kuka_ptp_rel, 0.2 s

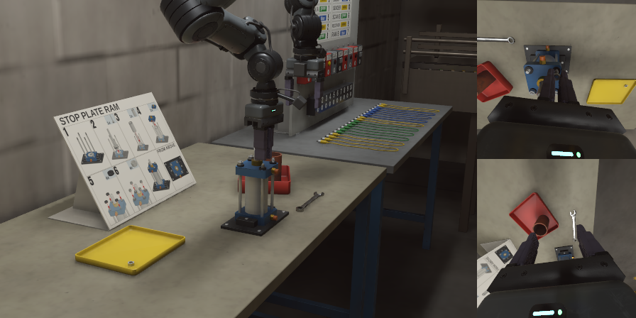R joints 82 63 -124 122 -56 -23 52, 304 -311 255, 0 0 -100, -100 0 0, 76. L joints 51 16 -98 100 -78 -40 162, 273 28 186, 0 1 -100, 17 99 1, 12. Torso joints 713. Base. Camera -311 1336 564, 43 -86 -26, -89 -45 1

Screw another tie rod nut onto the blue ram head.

R: PTP_REL {A1 0.14, A2 0.11, A3 0.03, A4 0.20, A5 -0.19, A6 0.04, A7 0.12}
L: PTP_REL {A1 -3.08, A2 0.67, A3 3.27, A4 -0.47, A5 -1.16, A6 -2.55, A7 9.68}
L: GRIP(8.3)
SET_torso({t1 -1.3})
